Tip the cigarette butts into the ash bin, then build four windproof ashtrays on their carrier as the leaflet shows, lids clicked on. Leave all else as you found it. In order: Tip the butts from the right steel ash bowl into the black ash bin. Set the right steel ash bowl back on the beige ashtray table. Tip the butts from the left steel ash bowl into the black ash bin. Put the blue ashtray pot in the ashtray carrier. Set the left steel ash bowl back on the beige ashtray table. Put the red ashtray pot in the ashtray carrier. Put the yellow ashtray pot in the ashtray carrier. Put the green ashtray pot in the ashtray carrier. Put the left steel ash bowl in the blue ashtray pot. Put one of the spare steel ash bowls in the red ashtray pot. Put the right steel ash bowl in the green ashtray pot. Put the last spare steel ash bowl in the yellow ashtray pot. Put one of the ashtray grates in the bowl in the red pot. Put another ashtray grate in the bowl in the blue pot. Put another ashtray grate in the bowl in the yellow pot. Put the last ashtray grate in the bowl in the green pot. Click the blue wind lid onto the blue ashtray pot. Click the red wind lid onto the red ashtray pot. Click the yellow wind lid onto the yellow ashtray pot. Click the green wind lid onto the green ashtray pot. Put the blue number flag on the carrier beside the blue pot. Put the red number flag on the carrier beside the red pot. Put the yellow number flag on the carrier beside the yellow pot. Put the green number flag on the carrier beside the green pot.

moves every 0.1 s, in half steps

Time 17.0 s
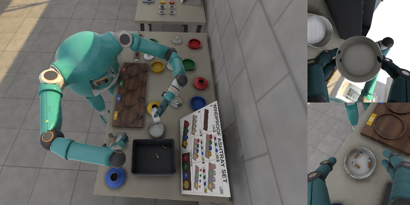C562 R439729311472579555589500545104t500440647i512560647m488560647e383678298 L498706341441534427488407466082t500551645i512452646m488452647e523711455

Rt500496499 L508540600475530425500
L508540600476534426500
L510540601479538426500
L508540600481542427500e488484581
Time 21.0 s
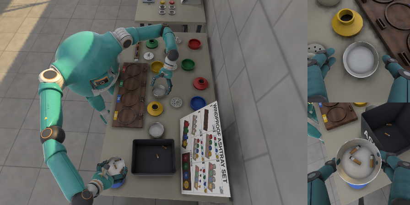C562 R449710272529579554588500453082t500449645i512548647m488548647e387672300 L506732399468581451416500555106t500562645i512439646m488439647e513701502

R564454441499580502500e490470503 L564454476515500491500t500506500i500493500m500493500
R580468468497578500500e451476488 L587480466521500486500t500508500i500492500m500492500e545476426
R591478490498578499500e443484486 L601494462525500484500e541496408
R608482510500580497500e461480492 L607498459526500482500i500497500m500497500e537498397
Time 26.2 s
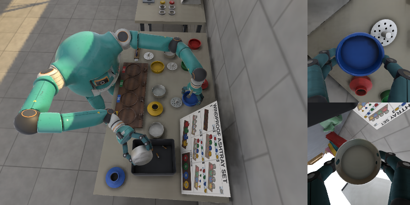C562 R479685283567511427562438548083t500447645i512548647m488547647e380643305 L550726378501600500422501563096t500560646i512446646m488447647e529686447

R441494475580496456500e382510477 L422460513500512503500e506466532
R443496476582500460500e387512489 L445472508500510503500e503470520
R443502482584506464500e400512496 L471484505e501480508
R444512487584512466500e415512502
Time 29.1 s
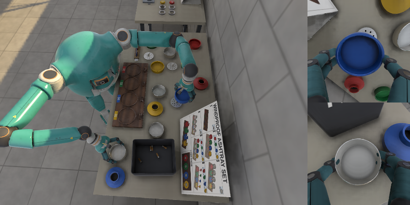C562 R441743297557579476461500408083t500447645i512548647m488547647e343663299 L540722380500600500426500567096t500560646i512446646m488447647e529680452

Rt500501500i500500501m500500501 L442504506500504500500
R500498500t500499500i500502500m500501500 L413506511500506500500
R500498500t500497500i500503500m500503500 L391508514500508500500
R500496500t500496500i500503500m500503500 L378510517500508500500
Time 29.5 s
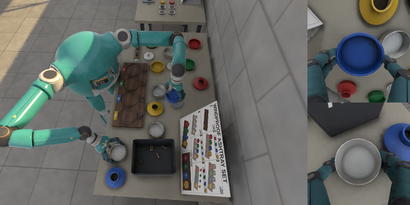C562 R441743297557579476461500408087t500445645i512550647m488550647e342663299 L522723382501600500429500570096t500560646i512446646m488447647e529681455

R500490500t500493500i500507500m500508500 L374510516500508503500
R500474500t500492500i500510500m500511500 L372510515500508503500
R500456503500502503500t500495500 L371510516500510503500
R509438512502502507500 L371510516500510503500e496508449
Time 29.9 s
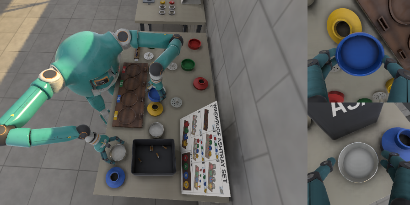C562 R441738298556579475460500408105t500437645i512559647m488559647e341661300 L494726386500600500434500575096t500560646i512446646m488447647e529683450

R520432526504504511500 L371510516499508502500e493490437
R538444552511506521500t500492500i500509500m500508500 L377508516500508500500e489490423
R555460576517508533500m500508500 L384508516502508501500e480502411
R565470589519510537500t500494500 L406508513500506503500
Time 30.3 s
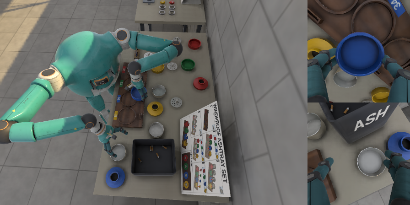C562 R448726308542589480456500410118t500431645i512567647m488567647e356652299 L467728389501600500439501579096t500560646i512446646m488447647e526683433

R563476589519510537500e643466517 L433506509500504503500
R549482574517508531500e616474524 L465502503
R535488553513506523500 L489500501
R518494526
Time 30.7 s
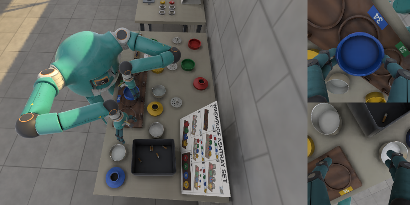C562 R459722324518598489451500413122t500430645i512569647m488569647e381647303 L458729391500600500440500580096t500560646i512446646m488447647e523684425

hold
R500500500500500500500
L498500499500502500500
L500500500
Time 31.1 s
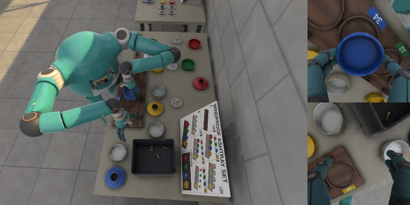C562 R460721325517598490450500413122t500430645i512569647m488569647e382647304 L458729391500600500440500580096t500560646i512446646m488447647e523684425

hold
L498500499
L487508487
L478516476
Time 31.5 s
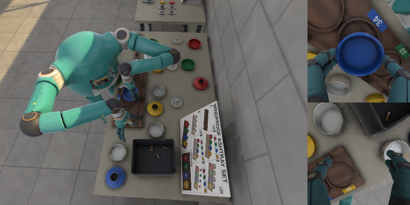C562 R460721326517598490450500413122t500430645i512569647m488569647e382647304 L456730389500600500441500581096t500560646i512446646m488447647e522685423

L477518474
L480518480
L490518490
L497518498
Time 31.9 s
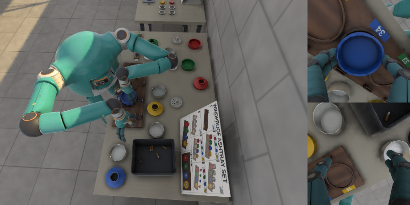C562 R460721325517598490450500413122t500430645i512569647m488569647e382647304 L453734385500600500441500580096t500560646i512446646m488447647e519688417

L500518500
L500516500
L500512500
L500510500
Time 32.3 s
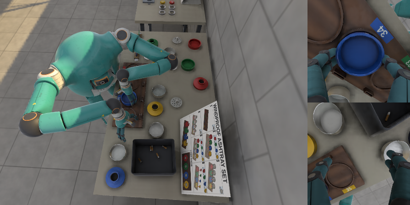C562 R460721325517598490450500413122t500430645i512569647m488569647e382647304 L453738385500600500441500580096t500560646i512446646m488447647e519690418

hold
hold
L499500502501500498500t500486501i500512500m500510500
Lt500495500i500504500m500503500
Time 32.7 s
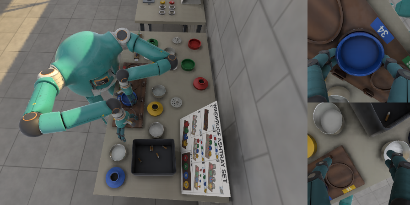C562 R460721325517598490450500413122t500430645i512569647m488569647e382647304 L453738385501600500441500580097t500560646i512446646m488447647e519691417

L500500500500500500500t500501500i500499500m500499500
L500494500t500502500i500498500m500498500
L500470500t500503500i500497500m500497500
L508448499500498500500t500499500i500501500m500500501
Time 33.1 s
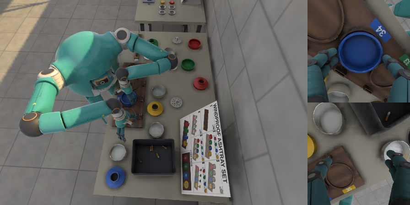C562 R460721325517598490450500413122t500430645i512569647m488569647e382647304 L453733385501600500440501580102t500563645i512444646m488444647e519689417

L541442496499488502500t500503500i500494500m500495500
L580450494499478502500t500509500i500487500m500487500
L613470491498470503500t500508500
L631486490498466503500
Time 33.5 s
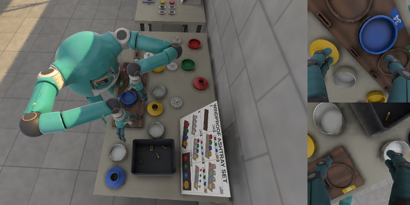C562 R460721325518598490450500413122t500430645i512569647m488569647e382647304 L472724384499600498427500568121t500571645i512432646m488432647e526682431

L640494489498464503500i500498500
R502502504 L638496488496462502500t500499500
R517506523502502504500 L639496491494462501500e507482576
R536510548505502506500 L639494491494464501500e503484561
